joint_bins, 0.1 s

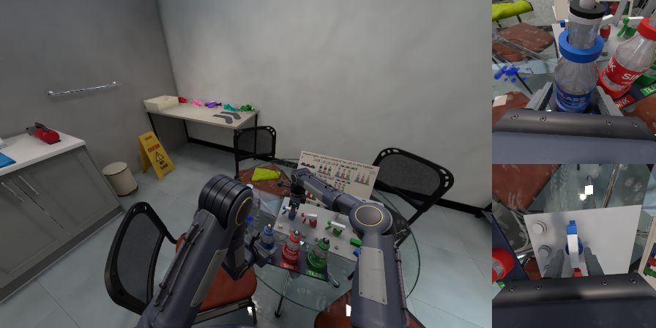R joints 10 70 39 51 -58 78 -46, 646 -157 76, -1 -1 -100, 96 -29 0, 36. L joints -39 61 -21 128 -9 -55 1, 457 -26 63, 69 -48 -55, -57 -82 0, 76. Torso joints 478. Base. Camera 61 11 759, 81 11 -57, 13 -99 0

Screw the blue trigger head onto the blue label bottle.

128 130 127 127 128 126 128 83 128 128 128 127 128 128 128 123 128 128 128 128
